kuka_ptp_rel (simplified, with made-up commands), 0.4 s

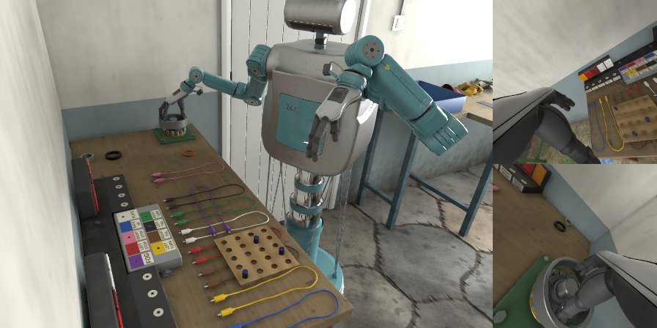R joints -35 25 73 113 53 -74 -11, 157 -647 942, -2 -6 -100, 83 -56 2, 82, tips 15 8 127, 21 105 124, 5 105 126. L joints 83 50 -42 113 65 -107 46, 490 264 1215, 0 0 -100, -100 0 0, 96, tips 15 12 123, 21 -106 124, 4 -106 125. Torso joints 355. Base. Camera 1197 582 1578, -69 -53 -49, -62 78 3

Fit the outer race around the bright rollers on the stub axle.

R: PTP_REL {A1 0.04, A2 -0.39, A3 -2.09, A4 1.09, A5 -3.52, A6 0.61, A7 0.88}
R: GRIP(96.0)
R: SET_index({index_x 1.0, index_y -0.2, index_z 0.1})
R: SET_middle({middle_x -1.0, middle_y -0.1, middle_z 0.0})
